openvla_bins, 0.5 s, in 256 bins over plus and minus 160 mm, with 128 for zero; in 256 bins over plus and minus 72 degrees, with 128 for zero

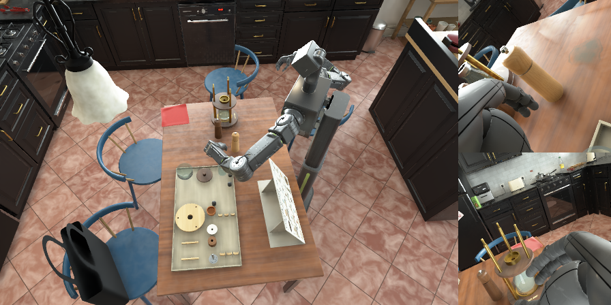R 333 -541 1765, -46 89 -1, -84 -43 31, 27, tips 13 20 105, 18 59 106, 3 59 106, -11 60 102, -23 61 92. L -43 10 1684, 0 58 82, -43 74 -52, 70, tips 13 2 105, 20 -81 106, 5 -81 105, -8 -33 55, -18 -33 50. Base. Camera 1516, 0 -58 -81

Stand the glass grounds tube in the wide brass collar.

128 128 128 128 128 128 86 128 128 128 128 128 128 128 128 128 128 128 128 128 128 128 127 161 125 128 130 131 222 128 128 128 128 128 128 128 128 128 128 128 128 128 128 128 128 128 128
